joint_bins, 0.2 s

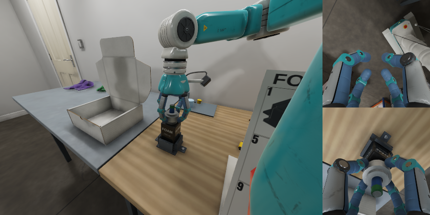R joints 55 78 -64 135 -99 81 158, 319 -296 120, 0 1 -100, -3 100 1, 42, tips 0 -26 123, 28 0 123, 0 29 124, -27 0 123. L joints 94 61 -77 111 -76 87 -12, 420 200 258, -1 0 -100, 16 -99 0, 30, tips 0 21 123, 21 0 123, 0 -22 123, -21 0 123. Torso joints 466. Base. Head -46 26. Camera 140 -65 290, 63 -64 -44, -72 -70 0

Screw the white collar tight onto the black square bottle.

130 129 130 129 131 130 128 92 128 125 129 132 128 129 128 132 129 124 128 129 128 128 128 128 128 128 128 60 128 128 128 128 128 128 128 128 128 128 128 128 128 128 128 128 128 128
